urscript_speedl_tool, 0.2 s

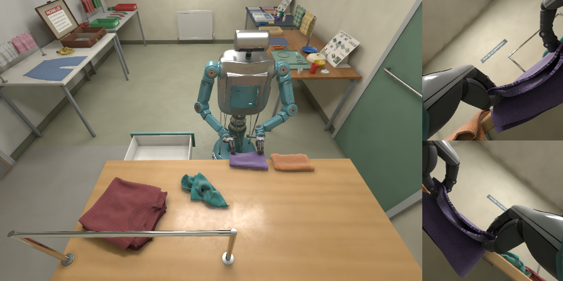R 140 976 827, 16 40 -90, 7 -91 -40, 15, tips 15 27 124, 21 57 125, 4 57 125. L 310 966 816, -10 48 -87, 6 88 47, 2, tips 16 -39 123, 21 -56 125, 4 -56 124. Base. Camera 1793, 0 72 70, 100 1 0

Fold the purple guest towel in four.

speedl(in_tool([0.000, 0.000, 0.000, 0.00, 0.00, 0.00]), a=5) # right
rq_move(239) # right
set_thumb([0.000, -0.001, -0.005]) # right
set_index([0.000, -0.020, -0.005]) # right
set_middle([0.000, -0.015, -0.005]) # right
speedl(in_tool([0.000, 0.000, 0.000, 0.00, 0.00, 0.00]), a=5) # left
rq_move(255) # left
set_thumb([0.000, 0.000, 0.000]) # left
set_index([0.000, 0.000, 0.000]) # left
set_middle([0.000, 0.000, 0.000]) # left
set_base([0.000, 0.000, 0.00])
